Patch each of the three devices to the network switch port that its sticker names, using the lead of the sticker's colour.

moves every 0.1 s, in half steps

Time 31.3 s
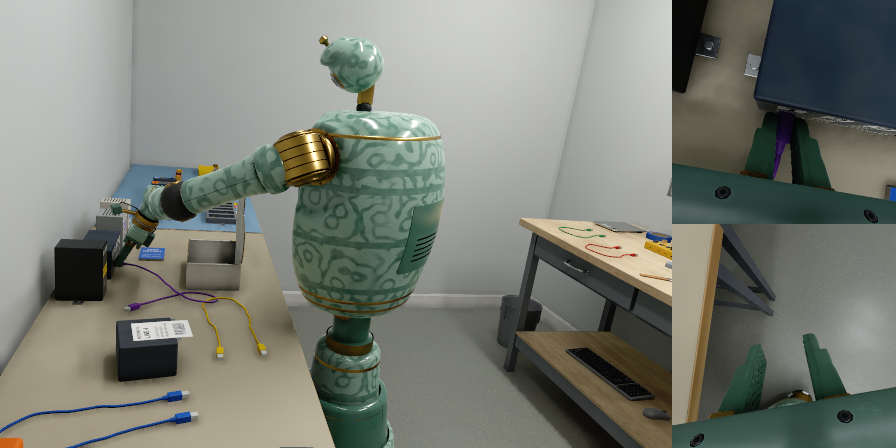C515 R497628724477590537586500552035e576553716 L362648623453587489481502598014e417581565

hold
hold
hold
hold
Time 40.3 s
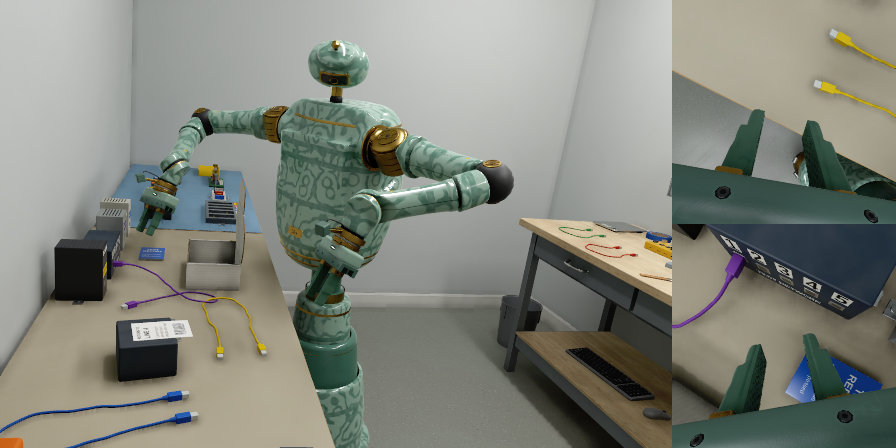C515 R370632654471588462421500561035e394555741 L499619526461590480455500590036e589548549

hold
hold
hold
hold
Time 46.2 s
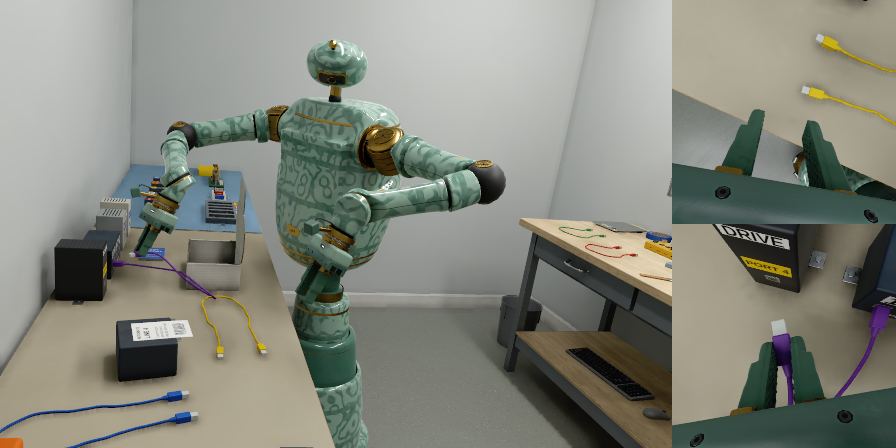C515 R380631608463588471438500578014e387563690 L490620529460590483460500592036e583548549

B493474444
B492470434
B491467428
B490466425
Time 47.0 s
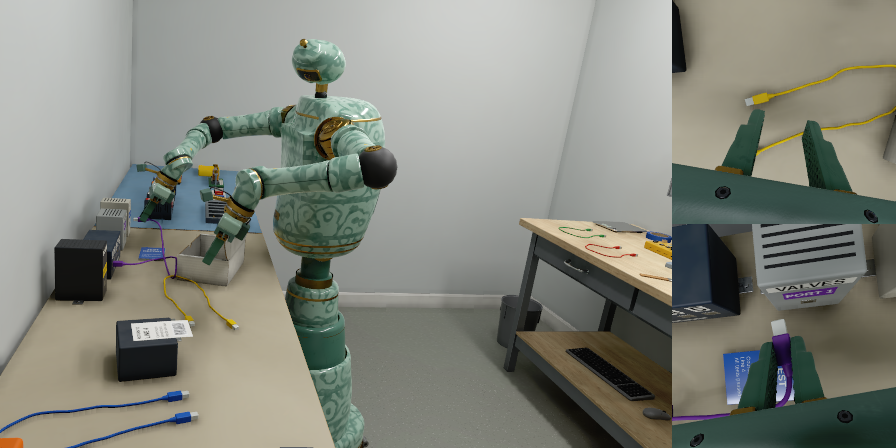C515 R360631688455588487472500596014e398563760 L431619573457590499498500600036e525548554

B495481459
B497488474
B499495488
R502498496
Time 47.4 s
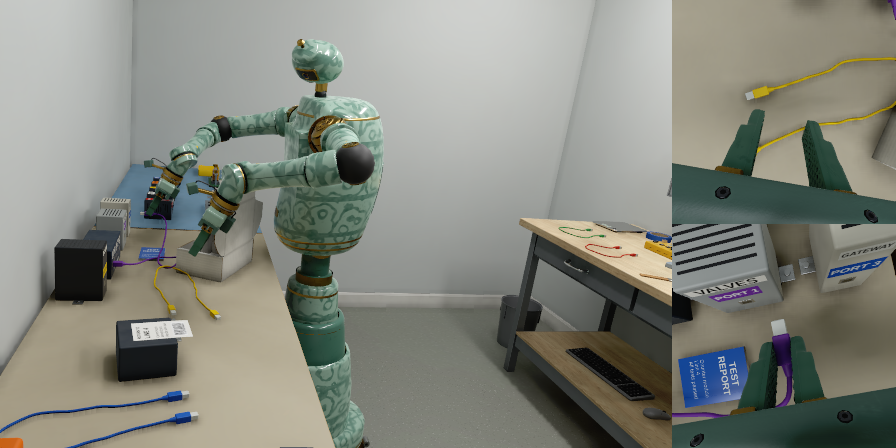C515 R360631702454588490479500598014e404563775 L423619582457590502505501600036e513548559

hold
hold
hold
R502520506
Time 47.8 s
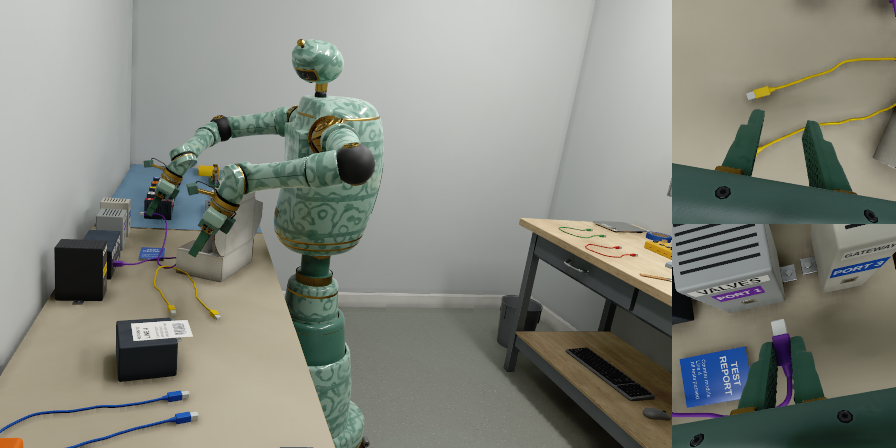C515 R360631702454588490479500598014e404563774 L423619582457590502505500600036e513548559

R505540506
R505548506500502500500
R504542507
R502524506
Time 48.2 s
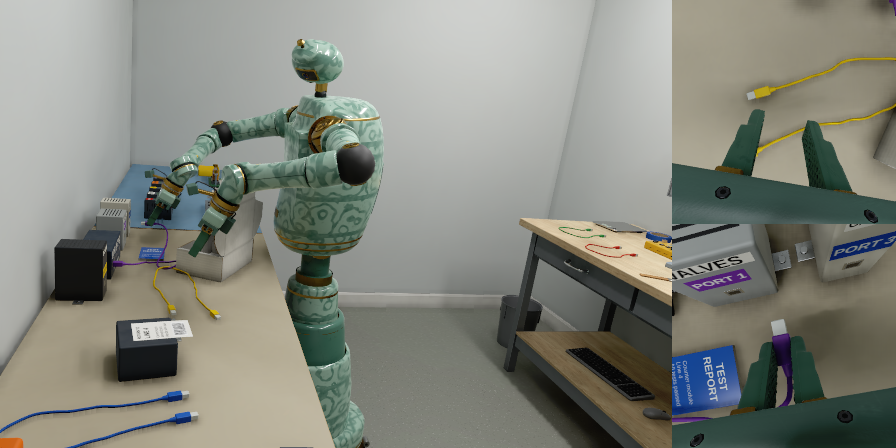C515 R361641703454588490479500598014e405568774 L423619582457590502505500600036e513548559

R503508503
hold
hold
R499504477
R494510454e490502450
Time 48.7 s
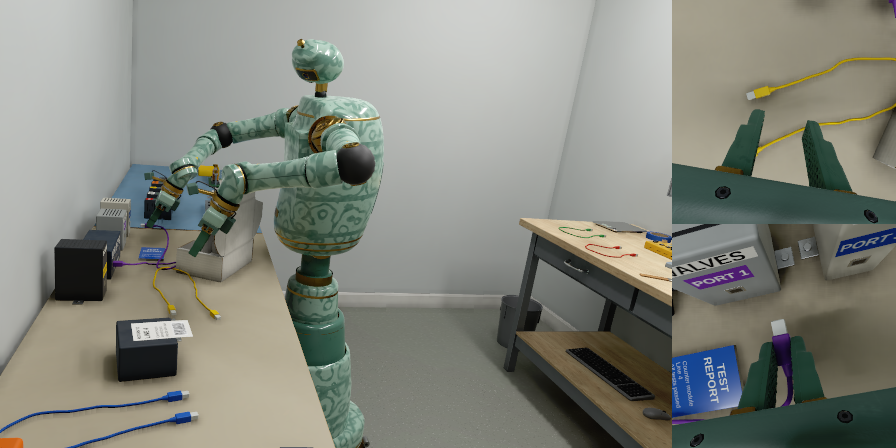C515 R360641702454588490480500598014e405569773 L423619582457590502505500600036e513548559

R492516443e488498436
R488516447500502500500
R480518462500502500500
R473520479
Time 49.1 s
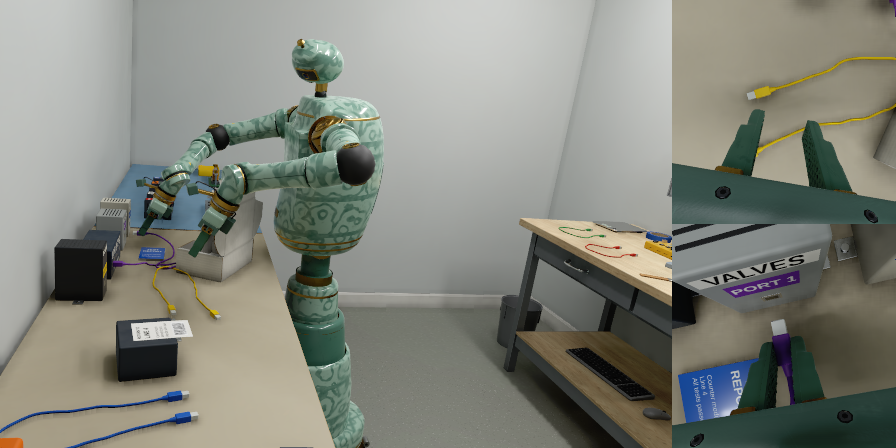C515 R357646691454589491481500598014e403570760 L423619582457590502505500600036e513548559

R472512490
R478504496
R482500498
R483500496
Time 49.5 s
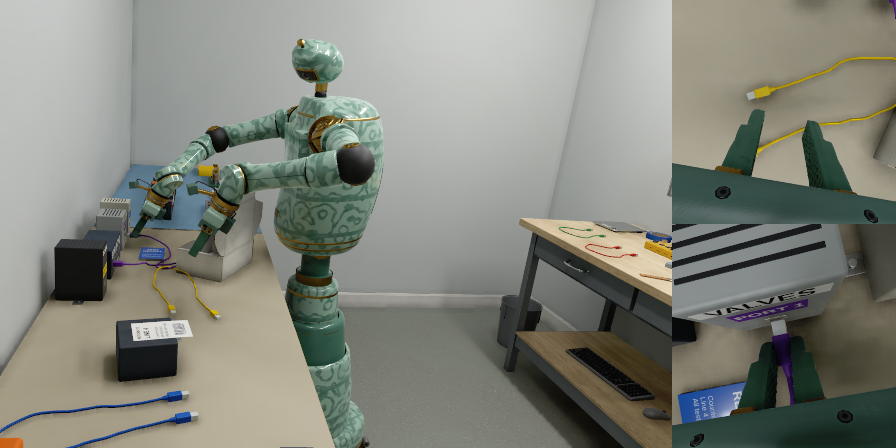C515 R352647690454589491480500598014e403571757 L423619582457590502505500600036e513548559

R483498496
R485498498
hold
R494498500
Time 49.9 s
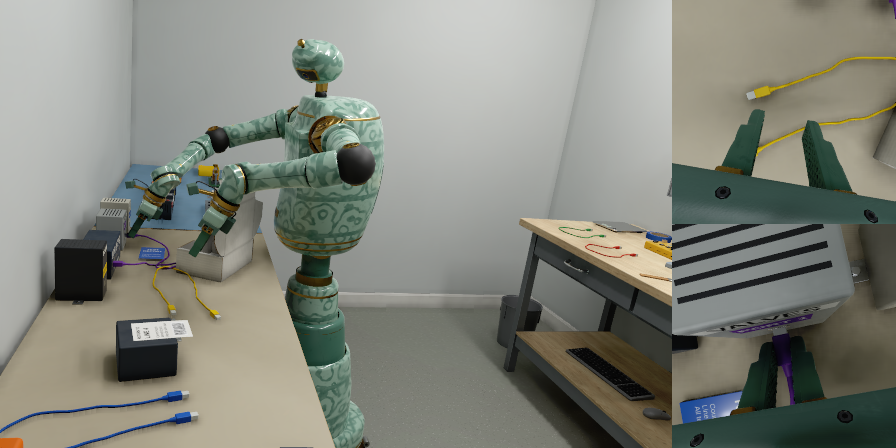C515 R350647689455589491480500598014e403571755 L424619582456590502505500600036e513548559

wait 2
R487498498
R482500498500500503500
R478500496500500506500
R475500496
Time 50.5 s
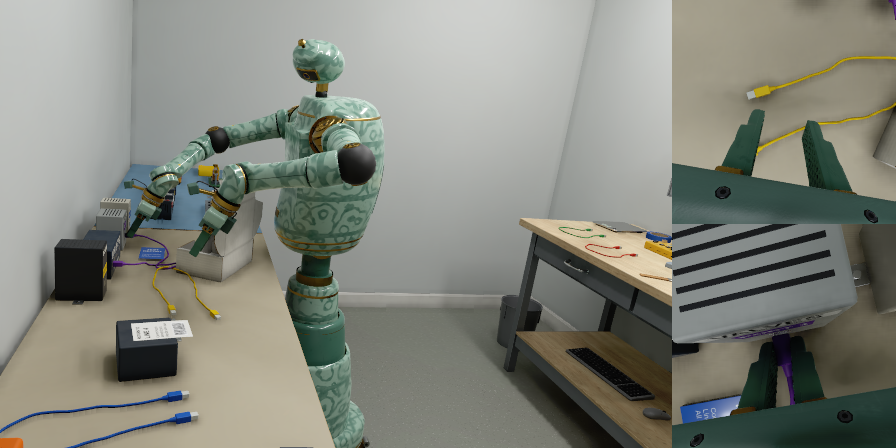C515 R349647689455589491481500598014e404571754 L424619582456590502505500600036e513548559

R478500496
hold
hold
R493498501
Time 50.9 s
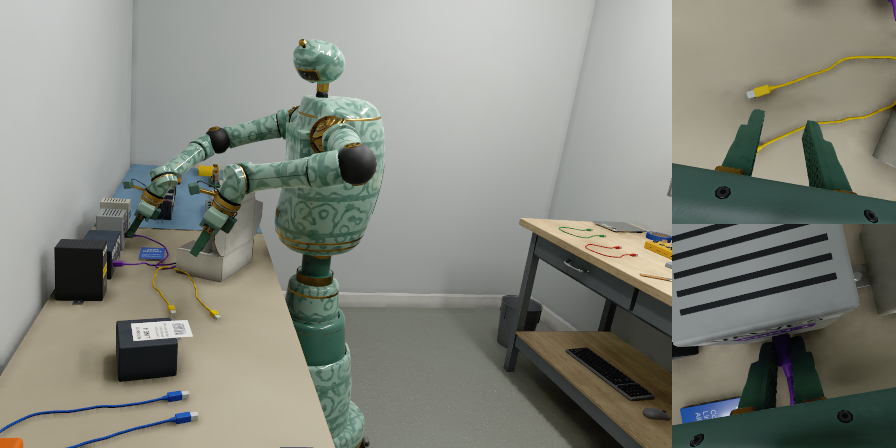C515 R348647689455589492481499598014e404571753 L424619582456590502505500600036e513548559

R504498504499500501500
R507498502
R507498502
hold
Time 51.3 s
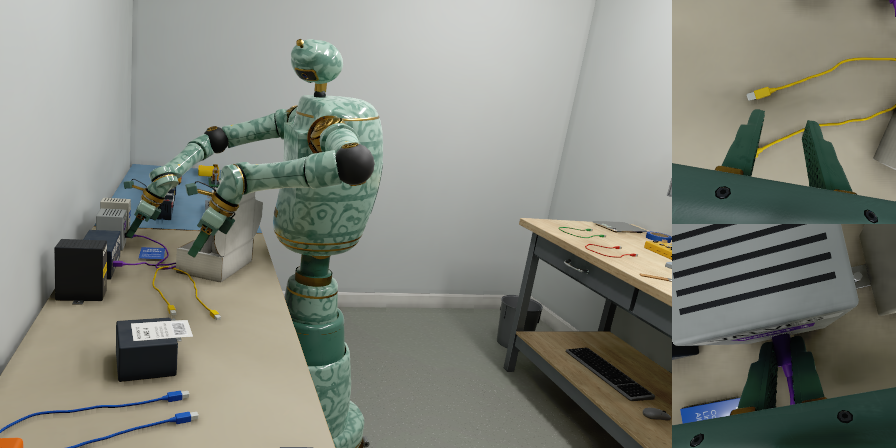C515 R348647689454588491481500598014e403571754 L423619582457590502505500600036e513548559

hold
R504498502
R501498501500500500512
hold
hold
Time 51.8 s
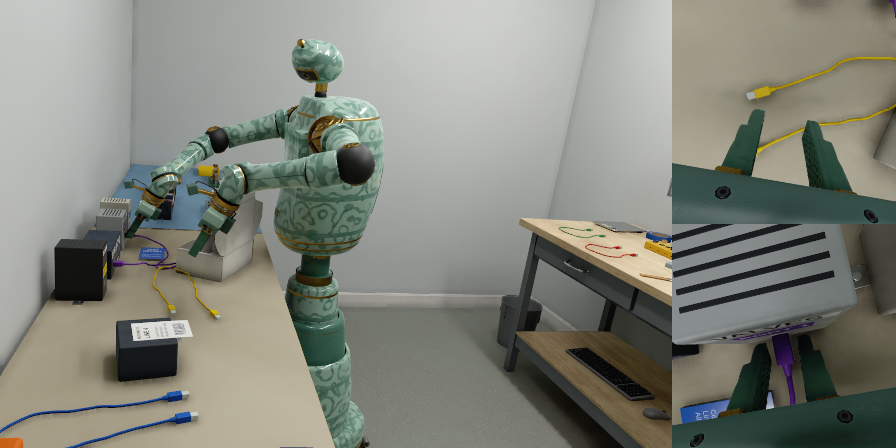C515 R349647689454588491481500598026e403571754 L423619582457590502505500600036e513548559

hold
R501496501 L500500500500498500500
R515470505 L496502498500490500500
R532444515 L490502495500480500500
